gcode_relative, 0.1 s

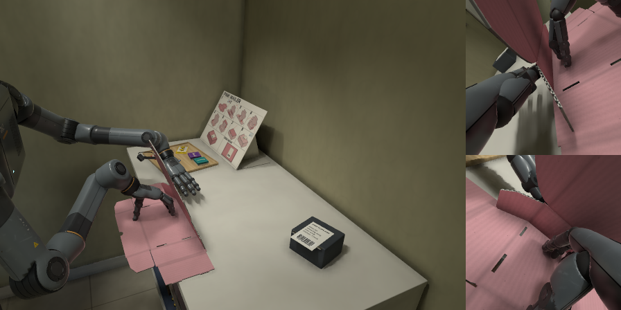R 475 7 19, 6 0 -100, 100 2 6, 96, tips 16 -14 121, 29 106 123, 6 106 125, -18 107 121. L 593 121 13, 12 -15 -98, -30 94 -18, 26, tips 53 -105 74, 33 -143 96, 6 -153 101, -22 -144 97. Base. Camera 327 -946 681, 39 82 -42, 91 -41 3

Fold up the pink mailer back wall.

T1 G91 G1 X0.0 Y0.0 Z0.0 A0.0 B0.0 C0.0 S87.3
T2 G91 G1 X13.5 Y4.0 Z0.2 A-0.1 B-0.9 C2.2 S34.8
T2 M100 (thumb) 1.3 0.1 0.1
